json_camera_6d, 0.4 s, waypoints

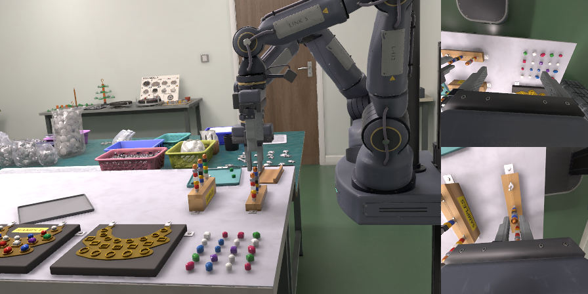R 98 56 1335, 8 97 21, 97 -2 -26, 19. L 82 -15 1090, 8 97 21, -20 22 -95, 110. Base. Camera 1297, -8 -97 -21
{"right": {"position": [0.098, 0.056, 1.335], "rotation": [0.249, -0.224, 0.942, 0.965, -0.022, -0.261], "gripper": 0.019}, "left": {"position": [0.082, -0.015, 1.090], "rotation": [0.976, -0.035, -0.216, -0.204, 0.220, -0.954], "gripper": 0.110}, "base": [0.000, 0.000, 0.000]}

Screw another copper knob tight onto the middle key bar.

{"right": {"position": [0.098, 0.055, 1.336], "rotation": [-0.600, -0.116, 0.791, 0.795, -0.191, 0.575], "gripper": 0.019}, "left": {"position": [0.082, -0.015, 1.090], "rotation": [0.976, -0.034, -0.216, -0.204, 0.219, -0.954], "gripper": 0.110}, "base": [0.000, 0.000, 0.000]}
